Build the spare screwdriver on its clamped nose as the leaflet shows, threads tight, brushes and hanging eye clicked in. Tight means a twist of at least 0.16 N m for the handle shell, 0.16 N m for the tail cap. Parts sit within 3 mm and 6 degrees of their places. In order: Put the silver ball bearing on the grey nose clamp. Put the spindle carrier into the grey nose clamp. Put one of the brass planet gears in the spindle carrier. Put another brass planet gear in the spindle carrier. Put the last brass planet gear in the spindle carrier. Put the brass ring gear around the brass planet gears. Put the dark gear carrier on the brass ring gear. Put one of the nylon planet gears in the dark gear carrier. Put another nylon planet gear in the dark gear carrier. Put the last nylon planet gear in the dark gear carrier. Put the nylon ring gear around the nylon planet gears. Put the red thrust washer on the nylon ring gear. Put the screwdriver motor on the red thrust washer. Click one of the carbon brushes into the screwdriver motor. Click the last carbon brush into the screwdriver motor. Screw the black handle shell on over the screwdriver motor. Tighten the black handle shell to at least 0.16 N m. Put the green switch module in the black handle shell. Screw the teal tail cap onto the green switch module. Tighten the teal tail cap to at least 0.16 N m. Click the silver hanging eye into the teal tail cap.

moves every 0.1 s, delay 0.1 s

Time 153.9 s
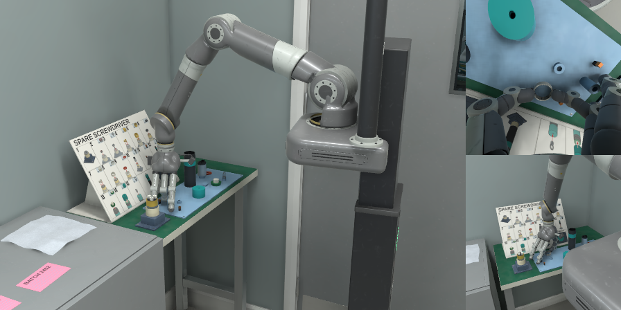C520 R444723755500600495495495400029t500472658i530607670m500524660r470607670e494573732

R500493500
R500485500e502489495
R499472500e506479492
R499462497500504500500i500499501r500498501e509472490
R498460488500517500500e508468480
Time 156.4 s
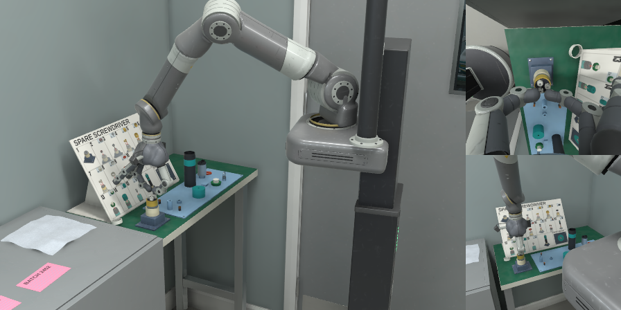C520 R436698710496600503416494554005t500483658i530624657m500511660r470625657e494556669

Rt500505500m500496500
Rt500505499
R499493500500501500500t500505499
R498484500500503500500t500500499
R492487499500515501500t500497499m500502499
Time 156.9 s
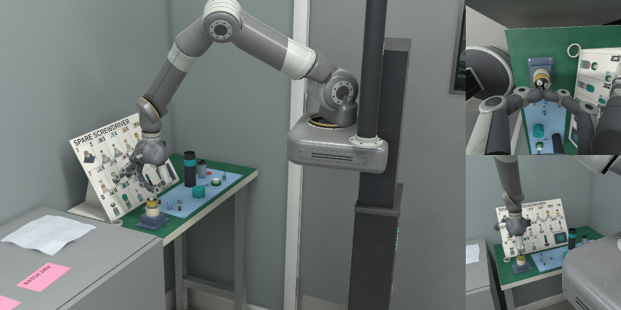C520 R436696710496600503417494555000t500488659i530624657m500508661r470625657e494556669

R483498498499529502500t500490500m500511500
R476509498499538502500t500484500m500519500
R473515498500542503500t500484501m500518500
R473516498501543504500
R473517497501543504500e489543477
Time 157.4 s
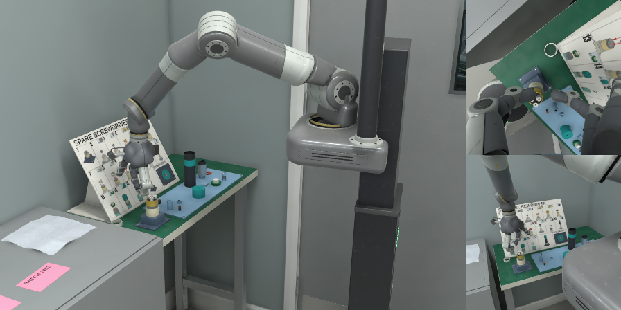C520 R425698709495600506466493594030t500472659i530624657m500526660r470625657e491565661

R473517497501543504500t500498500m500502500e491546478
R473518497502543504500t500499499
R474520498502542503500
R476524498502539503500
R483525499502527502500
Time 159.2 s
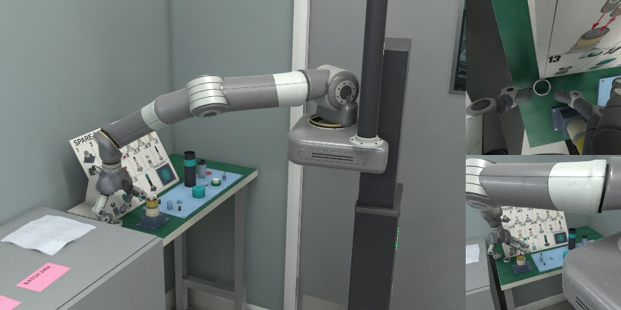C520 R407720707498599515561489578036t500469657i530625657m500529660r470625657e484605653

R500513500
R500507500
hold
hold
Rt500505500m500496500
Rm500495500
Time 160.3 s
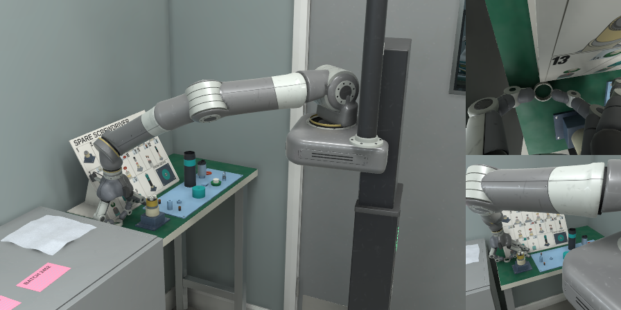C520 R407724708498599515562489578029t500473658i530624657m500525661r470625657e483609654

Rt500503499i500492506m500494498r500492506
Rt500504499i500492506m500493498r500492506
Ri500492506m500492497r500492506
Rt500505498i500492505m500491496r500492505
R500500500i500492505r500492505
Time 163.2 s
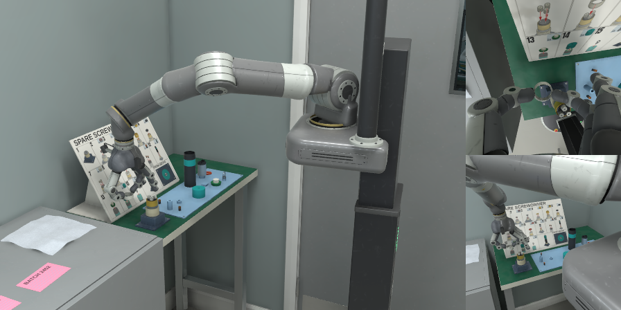C520 R419699709498599515563490577029t500472658i530597676m500525660r470594676e490586645

R535493503500502499500
R533495502
R522502502
R510510501
R503510501
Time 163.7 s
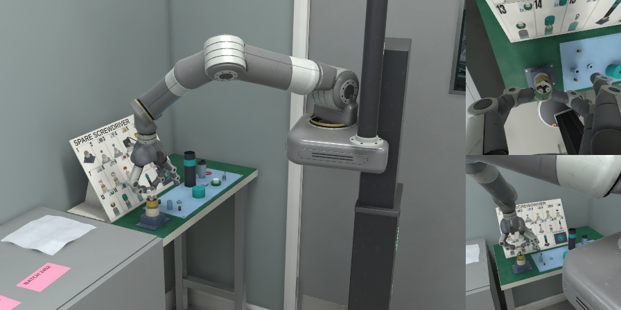C520 R435696710498599514565490576029t500472658i530597676m500524660r470594676e496576640

R501505500
R501501500500501500500
hold
hold
hold
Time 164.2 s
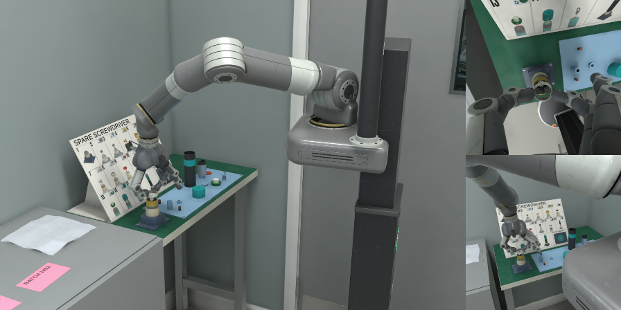C520 R436699710499599515565490575029t500472658i530597676m500524660r470594676e496578640

hold
hold
R500500500499500501500
R500501501498500502500
R500502501
R500502500
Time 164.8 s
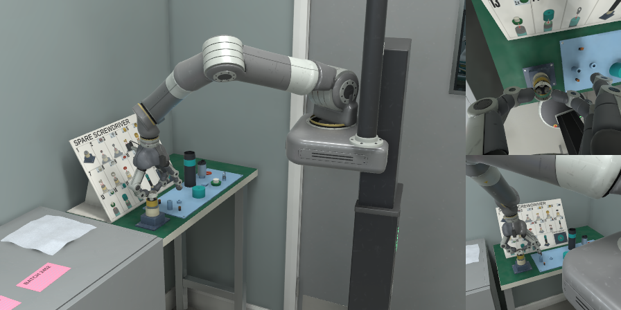C520 R436699710497599513565492575029t500472658i530597676m500524660r470594676e495577641

R500502499
R500503500
R500504501
R500504501
R500504500
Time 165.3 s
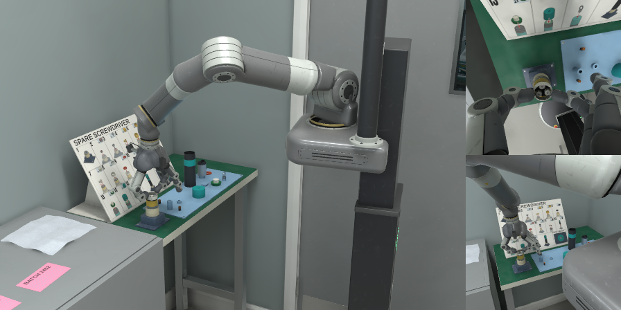C520 R436701710497599513565492575029t500472658i530597676m500524660r470594676e495578641

R500504500e500504498
R500503500e500504498
Re500502499
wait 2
Rt500502499m500495498
Rt500499500m500499500
Rt500498500m500502500
Rt500497500m500503500
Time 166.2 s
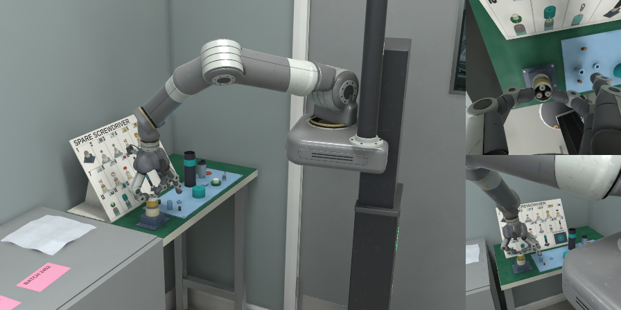C520 R436702710497599513565492575029t500472658i530597676m500524660r470594676e495579641

Rt500496500m500505500
Rt500497500i500509495m500504500r500510495
Ri500516490r500519490
Ri500516490r500523486
Ri500516489r500518487
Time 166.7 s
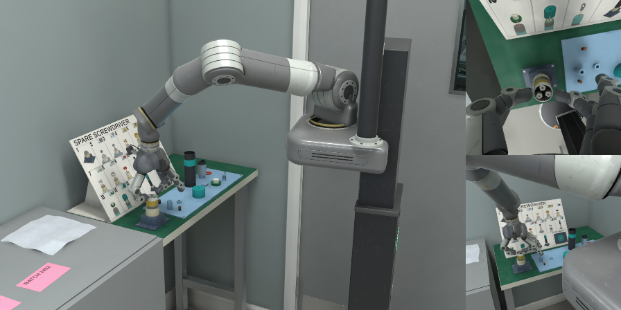C520 R436702710497599513565492575037t500469657i530604672m500529660r470604672e494579641

Ri500513490r500510491
Ri500509492r500509492
Ri500505495r500507494
Ri500503498
R500495500i500502499r500505496
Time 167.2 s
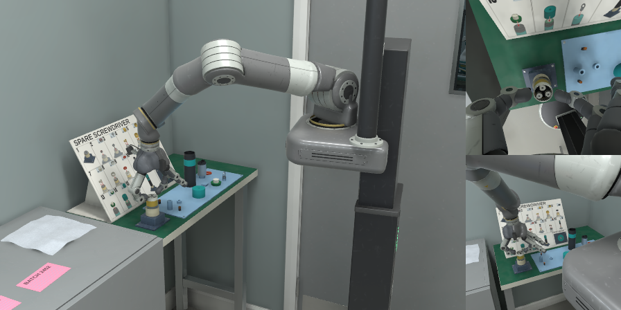C520 R436702710497599513565492575039t500468658i530623658m500530661r470621660e494579641

R501485501
R504474508500497500500t500501500m500499499
R508466519499493500500
R512469534499490500500m500499500
R518483548498486499500
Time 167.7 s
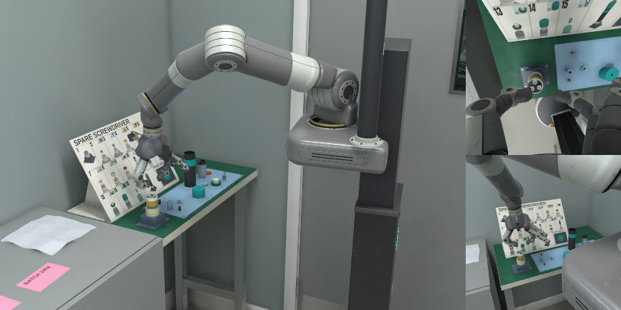C520 R438690716496599512560493580037t500468657i530624657m500529660r470625657e497571643

R521495555498483499500e489481547
R521499558498482499500e489486550
R522500557498482499500
R522500556498482499500
R522500557499482499500
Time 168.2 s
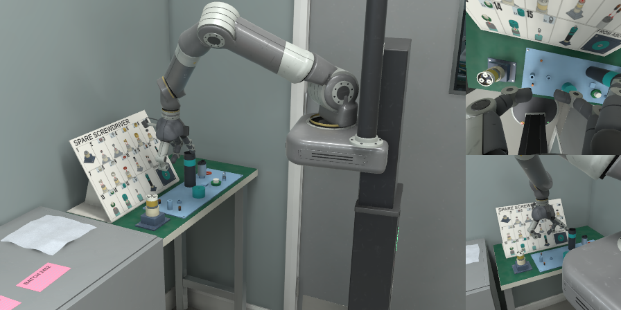C520 R450688746494600507530495595037t500469657i530624657m500528660r470625657e492560669

R522500557499482498500
R521500557499482498500e499501552
R521500557499482499500e501504551
R522501556499482499500
R522500557499482498500
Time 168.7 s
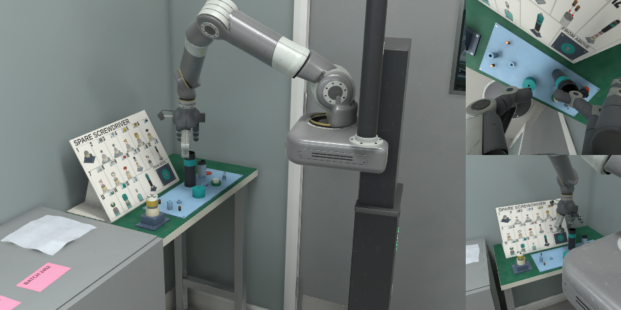C520 R460688774495600503499497600037t500469657i530624657m500528660r470625656e491559699

R521502556499482498500
R521505555500483499500
R520511551500484499500
R517519546500485499500e506526539
R514528537501488499500e504529533
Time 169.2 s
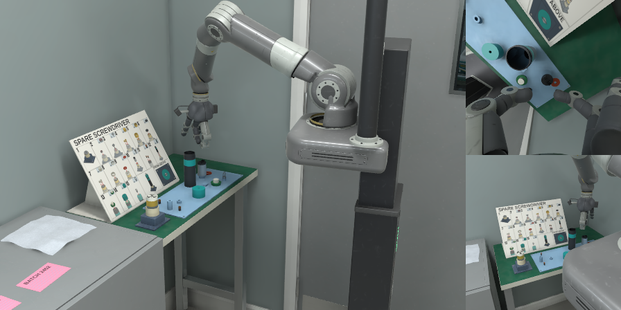C520 R473692807499600499463500593037t500469657i530624657m500528660r470625656e496565727

R510535527501492499500e503530528
R507539518501495500500e502530523
R504541511501497500500e500530517
R501536505501498500500e499526511
R500526501e499518506
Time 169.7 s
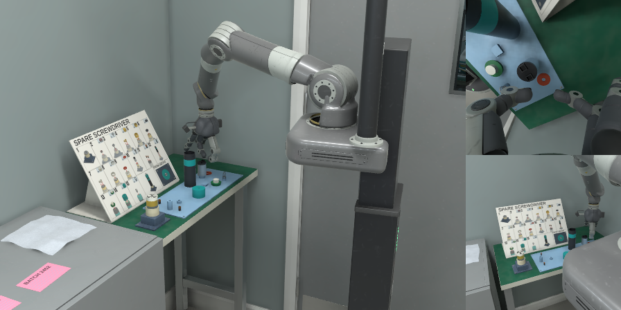C520 R477712819501600499451501587037t500469657i530624657m500528660r470625656e497583742

R500516500e499510502
R500508499e499505501
R499504499e499502499
hold
hold
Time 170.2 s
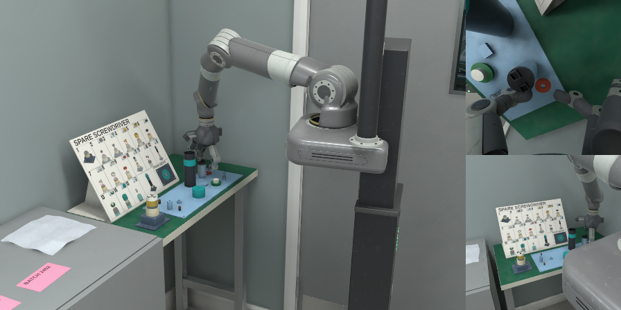C520 R477719819500600500451500587037t500469657i530624657m500528660r470625656e497589744

hold
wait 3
R501507500
R501514500
R500516500
R500513499
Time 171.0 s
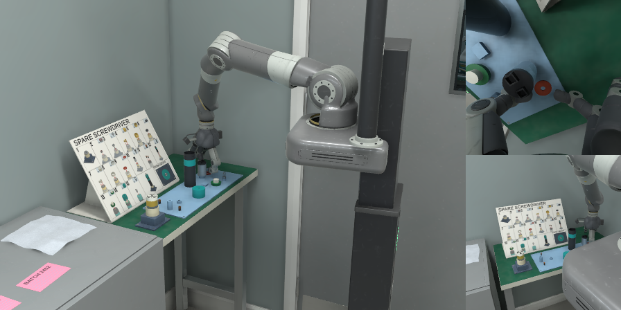C520 R477722820501600500451500587037t500469657i530624657m500528660r470625656e497591745

R500506499500500501500
R500502500
hold
Rt500504500m500496500
hold
Rt500504501m500496501
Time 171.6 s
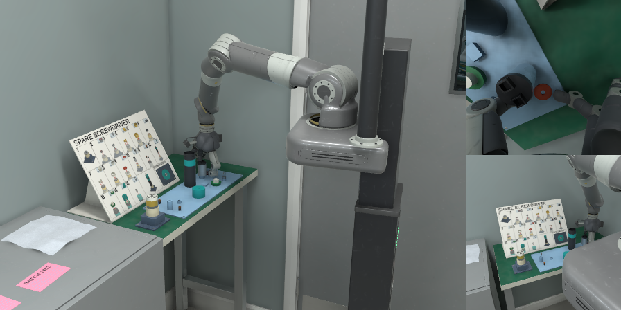C520 R477725819500600500451500587035t500469657i530624657m500527659r470625656e497593746

Rt500504501m500496501
Rm500496501
Rt500499500m500500501
Rt500500499i500499501m500497499r500497502
Rt500502498i500495504m500495497r500493506
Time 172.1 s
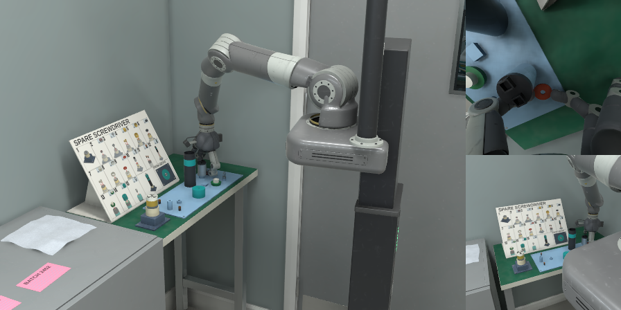C520 R477725819500600500451500587027t500473658i530624657m500523660r470625657e497593746

Ri500492507m500496498r500493506
Rt500503499i500492506m500495498r500492506
Ri500492506r500492506
Ri500493505r500492506
Ri500492505r500492505
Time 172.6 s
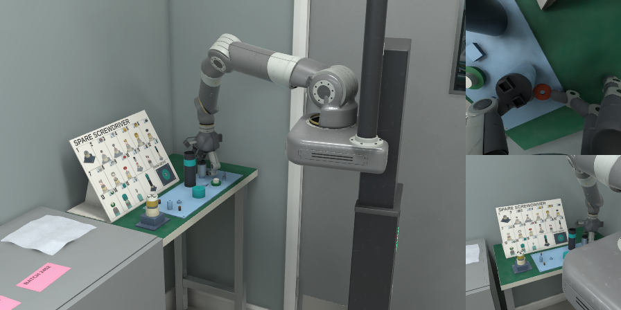C520 R477725819500600500451500587027t500472658i530614666m500523660r470614665e497593746

Ri500492505r500492505
R501500499r500492505
R501499498i500492505r500492505
R501493499
R501485499i500494504r500493504
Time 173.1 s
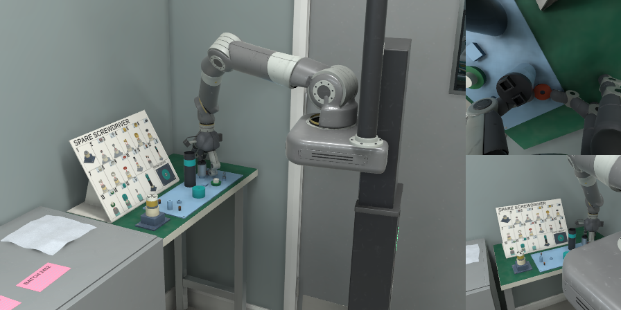C520 R477724820499600501451499587027t500472658i530607670m500523660r470607670e497592745

R501470500i500496502r500495503
R500456500
R498447497e500466485
R496445491i500498501r500499500
R492451478499501499500
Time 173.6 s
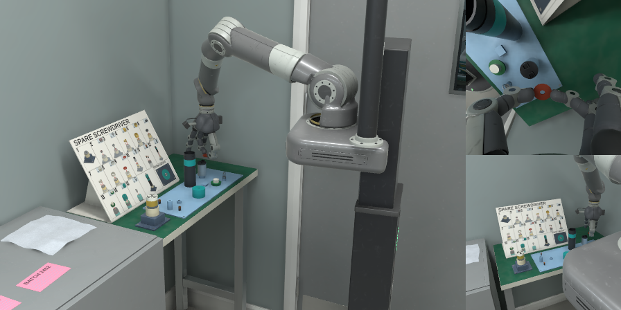C520 R477703819499600500451499587027t500472658i530601673m500523660r470601674e498579741

R487460464499502499500
R482473453500502499500
R479485447500502499500
R479493446499503499500e491486458
R479497446499503499500
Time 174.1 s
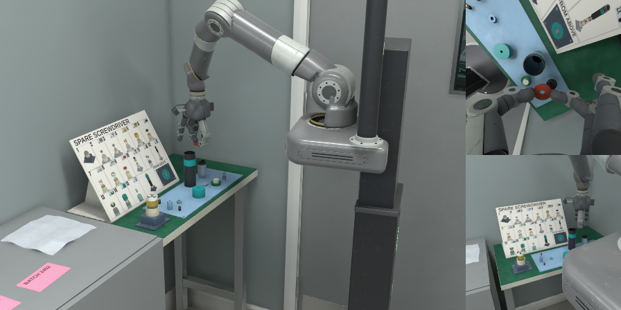C520 R468687796499600501454499589027t500472658i530600674m500523660r470600673e496561722

R479499445499502500500
R479498445500502500500
R479498445500502499500
R479499445499503500500e498495460
R479499446499503500500
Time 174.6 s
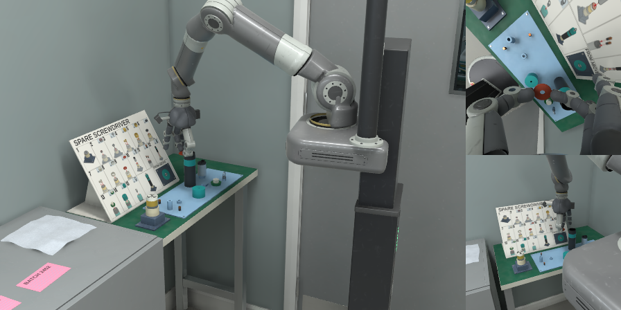C520 R457686765500600501458499591027t500472658i530600674m500523660r470600673e494555700

R479498446
R479498446500502500500
R479499445500503500500
R479499445
R480500446499502500500e503504465
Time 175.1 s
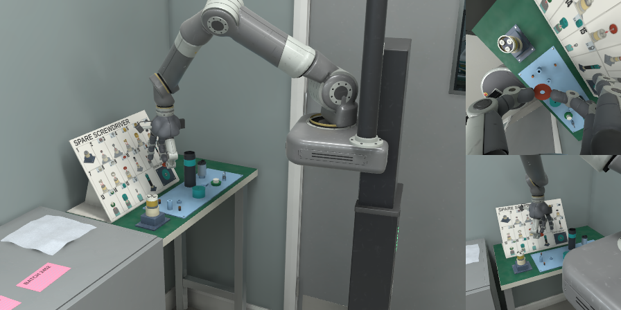C520 R445685735500600501463499593027t500472658i530600674m500523660r470600673e495553678

R481506450499502500500
R482514454499502500500
R487525467
R493533481500501500500
R497528493
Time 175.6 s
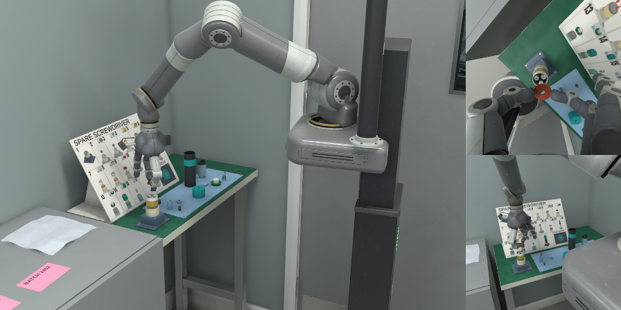C520 R436693711500600500466500594027t500472658i530600674m500523660r470600673e494559663

R499519497
R500509500
R500504500
R500501500
hold
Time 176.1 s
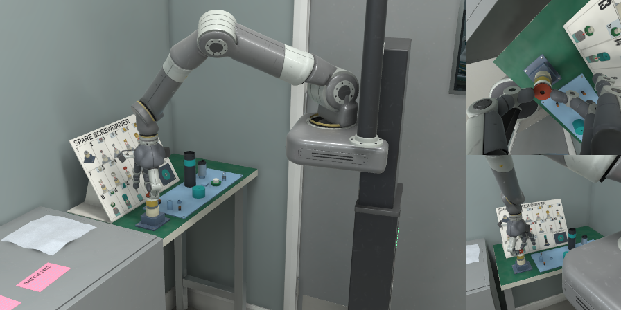C520 R436701710500600500467500594027t500472658i530600674m500523660r470600673e491565663

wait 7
R500501501
R500502501500500501500
hold
R500501500
hold
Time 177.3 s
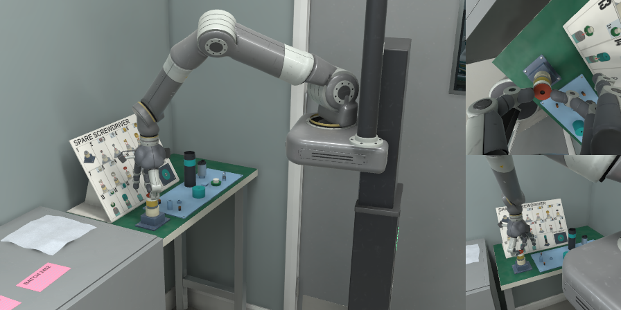C520 R436701710499600500467500594027t500472658i530600674m500523660r470600673e491564663

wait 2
Rt500502499m500497499
Rt500500501m500499500
Rt500498500m500502500
Rt500497500m500503500
Rt500496500i500504498m500506500r500504498
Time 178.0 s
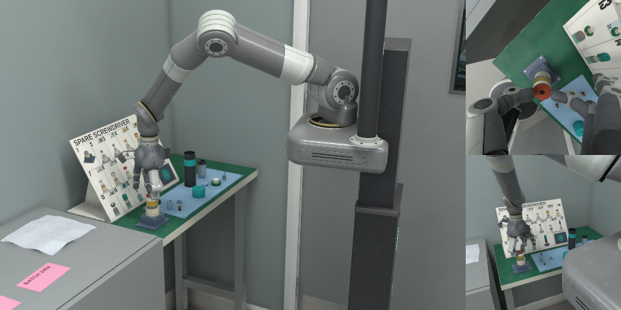C520 R436701710499600500467500594027t500472658i530600674m500523660r470600673e491565663

Rt500498500i500514491r500514492
Ri500516490r500516490
Ri500516489r500516489
Ri500512491r500512491
Ri500508493
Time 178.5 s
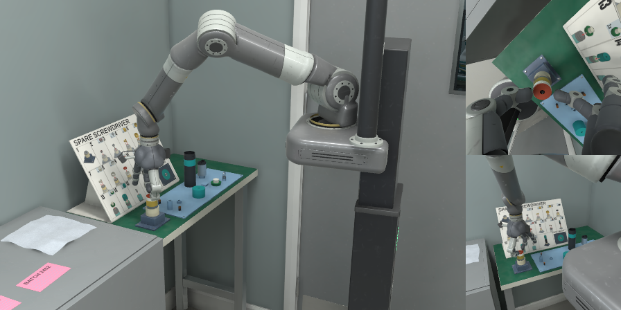C520 R436701710499600500467500594036t500469658i530616664m500528660r470616664e491565663

Ri500505496r500504496
hold
Ri500501499r500502498
R501495501r500503497
R501486502r500503497
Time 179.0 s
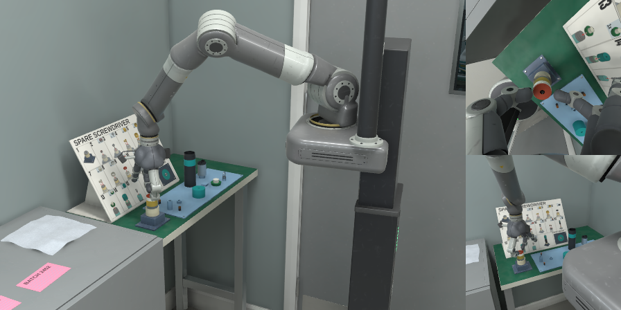C520 R436701710499600500467500594037t500469658i530625657m500528660r470620661e491565663

R505482513t500497500i500501499m500503500r500505496
R513484532500501500500e502489515
R518487548499502500500t500498500r500505496e499491525
R520491555499503499500e497493532
R521493556e497495535
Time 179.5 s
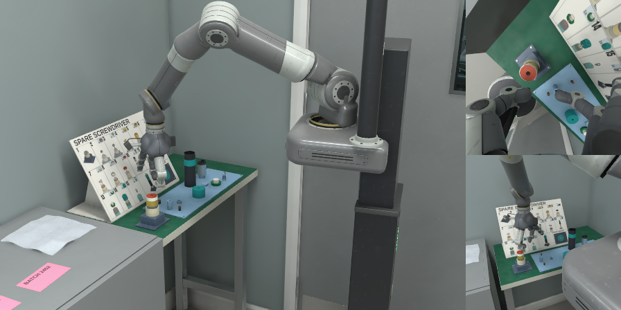C520 R441693723499600500468500595041t500467658i530624657m500531660r470623658e492559669

R521493557500502500500
R522493557501502500500
R521493557501502500500
R521493556500503500500
R521493556e500504535
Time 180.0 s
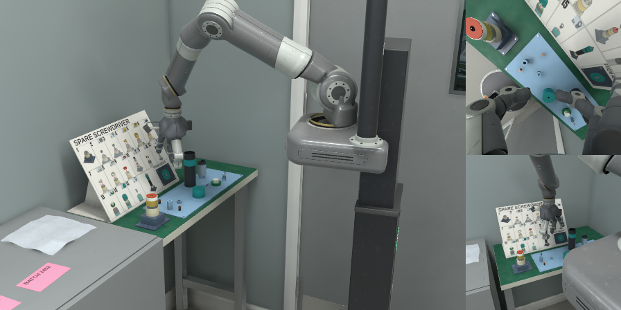C520 R452690754499600500472500596042t500467658i530624657m500531660r470625657e492557690

R521493557500502500500
R521493556501503499500
R522494556
R521497555500502500500
R519505551500502500500
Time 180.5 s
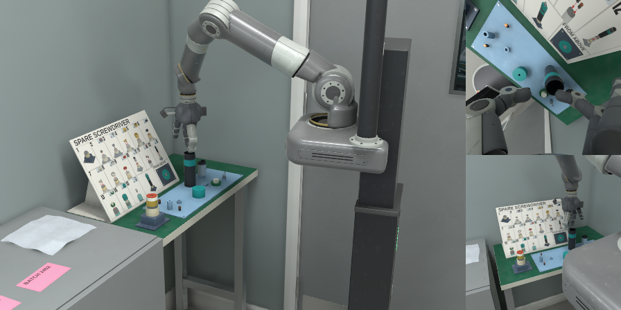C520 R464686786500600500476500597042t500467658i530624657m500531660r470625657e493560710

R517517545501502500500
R513527534e498527528
R508535521501501501500
R504535511
R501527504
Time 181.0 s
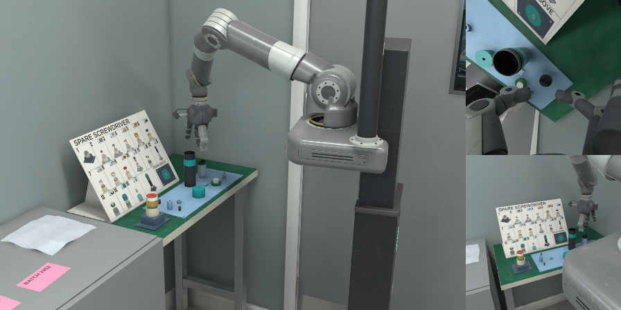C520 R472697807500600499479501598042t500467658i530625657m500531660r470625657e493572728

R500517500
R500508500
R500503500
R499501500500500500500
hold
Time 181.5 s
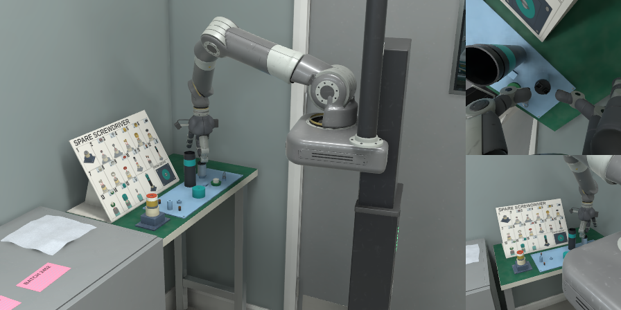C520 R473705809500600500479500598042t500467658i530625657m500531660r470625657e492578731

R500500499
hold
hold
hold
hold
hold
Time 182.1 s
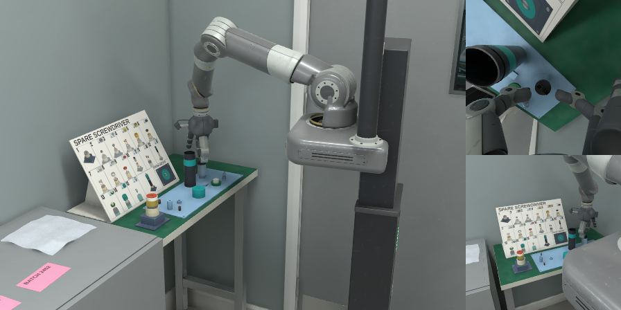C520 R472706808500600500479500598042t500467658i530625657m500531660r470625657e492578731

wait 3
R500505500
R500510500
R500514500
R500514500
R501512500
R501509500
